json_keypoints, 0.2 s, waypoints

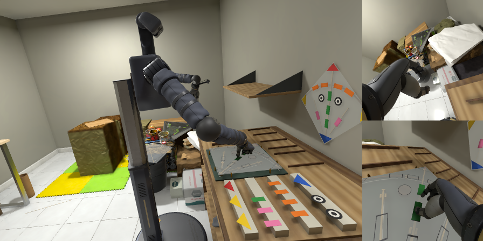R 500 -122 897, -7 36 -93, 89 43 10, 20, tips 15 21 125, 15 69 125, 6 44 74, -10 40 66, -21 39 59. L 399 440 1144, 0 0 -100, 0 -100 0, 33, tips 15 -23 125, 24 -71 126, 6 -71 125, -10 -40 66, -21 -39 59. Base. Camera 19 -1043 1427, 15 95 -27, 98 -18 -11
{"right": {"points": [507.9, -166.2, 1008.0, 482.0, -131.1, 894.4, 517.6, -113.9, 898.6], "thumb": [15.2, 21.4, 125.0], "index": [14.9, 68.6, 125.5], "middle": [6.3, 43.6, 73.7], "ring": [-10.0, 39.9, 66.2], "little": [-21.1, 39.1, 59.4]}, "left": {"points": [398.9, 440.0, 1263.5, 399.2, 413.8, 1143.5, 399.1, 466.4, 1143.6], "thumb": [14.5, -23.0, 124.6], "index": [23.8, -70.5, 125.7], "middle": [6.5, -70.6, 125.3], "ring": [-9.7, -40.1, 66.4], "little": [-21.0, -39.4, 59.2]}, "base": [0.0, 0.0, 0.000]}

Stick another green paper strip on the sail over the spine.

{"right": {"points": [502.3, -169.8, 1008.9, 475.0, -135.5, 895.3, 512.5, -117.3, 899.5], "thumb": [12.4, 18.7, 124.9], "index": [14.7, 68.1, 125.4], "middle": [6.3, 43.7, 74.0], "ring": [-10.0, 39.8, 66.2], "little": [-20.7, 39.1, 59.5]}, "left": {"points": [399.9, 439.8, 1263.4, 400.2, 413.6, 1143.4, 400.0, 466.2, 1143.5], "thumb": [14.7, -23.1, 124.6], "index": [23.9, -70.5, 125.7], "middle": [6.5, -70.2, 125.4], "ring": [-9.8, -40.0, 66.1], "little": [-20.8, -39.3, 59.2]}}
